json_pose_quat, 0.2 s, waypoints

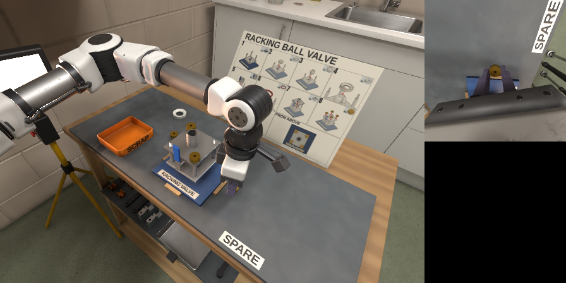R 577 -377 60, 0 0 -100, -98 -18 0, 25. Camera 263 -472 504, 65 33 -69, 49 -87 5
{"arm": {"position": [0.577, -0.377, 0.060], "rotation": [0.000, -0.770, 0.638, 0.003], "gripper": 0.025}}

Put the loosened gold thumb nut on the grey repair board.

{"arm": {"position": [0.576, -0.379, 0.036], "rotation": [-0.002, -0.678, 0.735, 0.002], "gripper": 0.019}}
